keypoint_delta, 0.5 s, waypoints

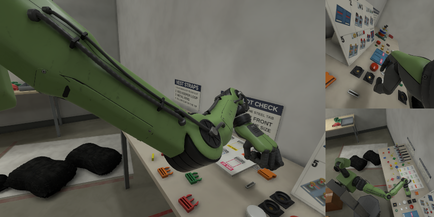R 301 318 402, 12 99 -7, 47 -12 -88, 11, tips 17 27 106, 18 64 108, 6 44 73, -10 40 65. Base. Camera 439, 0 32 95, 100 -1 0

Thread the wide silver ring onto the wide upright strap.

R500500502502500495498501503t500501501i500502500m500500500r500500500 B518500514
